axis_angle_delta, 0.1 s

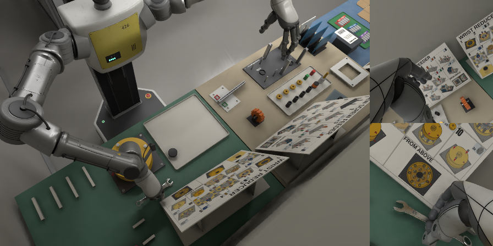R 697 -207 19, 1 0 -100, 100 1 1, 0, tips 18 41 122, 19 63 124, 7 48 71, -11 45 63. L 591 382 405, 0 0 -100, -100 0 0, 104, tips 9 10 133, 25 -112 135, 7 -113 135, -11 -113 131. Base. Camera 915 -279 1025, -35 31 -88, 60 80 4

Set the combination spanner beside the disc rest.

right position: -0.1 -0.7 2.3; thumb: 0.0 0.5 -0.2; index: 0.1 -0.5 -0.3; middle: 0.0 0.0 -0.2; ring: 0.0 0.1 -0.2
left position: 0.0 0.0 0.0
base: 0.0 0.0 0.0
